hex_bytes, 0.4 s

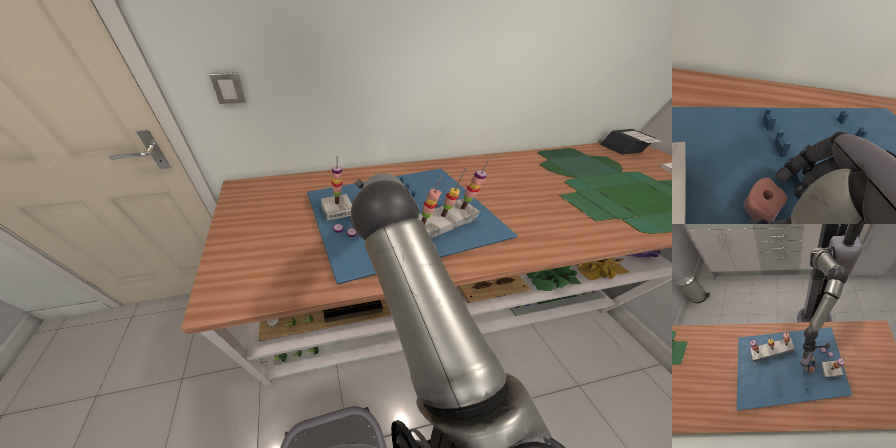R 114 510 598, -43 87 26, 51 0 86, 25, tips 12 13 104, 13 66 106, 5 37 62, -8 34 55. Base. Camera 546, 0 72 70, 100 0 0

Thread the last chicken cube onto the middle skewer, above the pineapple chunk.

7FE80A84A800800800D3F80182A8018047AD800800800800800800800800800800
